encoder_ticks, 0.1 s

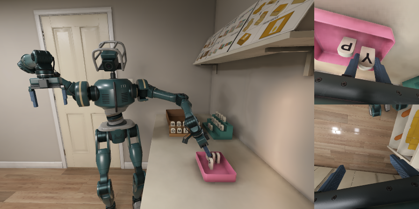R joints -14 130 33 108 -49 90 -146, 372 -303 1187, 0 0 -100, 0 100 0, 110. L joints 70 54 -83 75 -128 80 -83, 552 467 865, 17 43 -88, -93 36 0, 35. Torso joints 408. Base. Camera 1163 -29 1315, -93 30 -21, 32 95 -2
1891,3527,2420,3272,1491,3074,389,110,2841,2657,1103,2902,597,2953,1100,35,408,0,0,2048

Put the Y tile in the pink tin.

1891,3526,2420,3272,1491,3074,389,110,2824,2648,1097,2887,589,2930,1108,25,408,0,0,2048
